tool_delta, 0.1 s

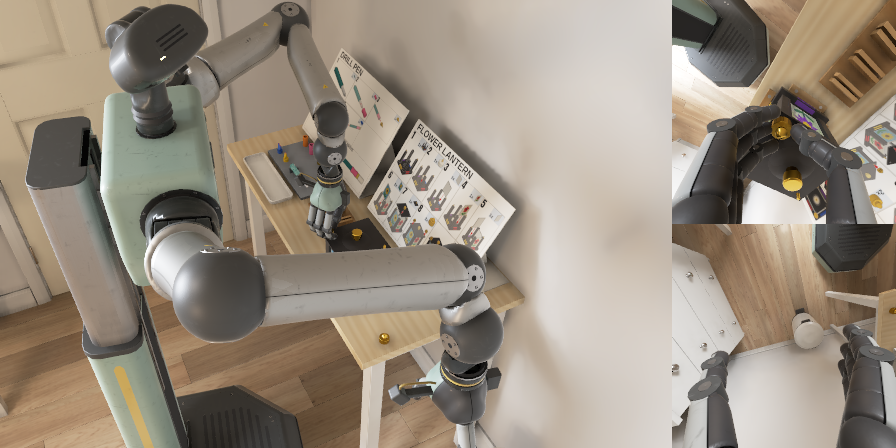R 165 856 491, 0 100 0, -24 0 97, 126, tips 0 -75 145, 23 74 147, 0 74 147, -23 74 147. L -17 1058 1159, -1 100 -1, 58 2 82, 19, tips 0 16 144, 23 -13 145, 0 -20 147, -23 -12 145. Base. Camera 1209, 0 67 74, 100 0 0

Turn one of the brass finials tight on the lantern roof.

R500500499500500500500 L500499500500501561485t500491496i500501500m500512496r500501499 B500500500
